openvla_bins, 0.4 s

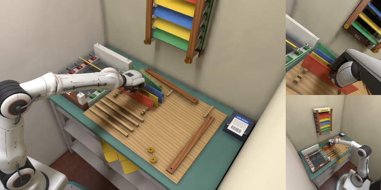R -53 -27 1327, 12 57 82, 62 -68 38, 0, tips 22 56 176, 34 76 178, 10 77 177, -14 57 89, -30 57 80. Base. Camera 1034, 2 -70 -72

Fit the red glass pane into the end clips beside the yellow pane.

116 82 97 136 134 123 0 128 128 128 128 128 128 127 127 128 128 129 124 128 129 125 128 128 128
